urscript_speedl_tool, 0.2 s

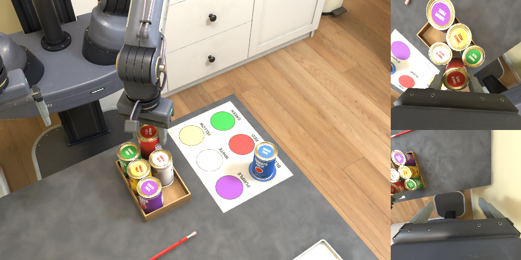R -355 634 504, 0 100 0, -91 0 -41, 110. L -113 772 588, 0 100 0, -96 -1 27, 52. Camera 874, -1 79 62, 100 1 0

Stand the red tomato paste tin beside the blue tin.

speedl(in_tool([0.000, 0.000, 0.000, 0.00, 0.00, 0.00]), a=5) # right
rq_move(0) # right
speedl(in_tool([-0.003, -0.006, -0.242, 0.00, 0.00, 0.00]), a=5) # left
rq_move(161) # left
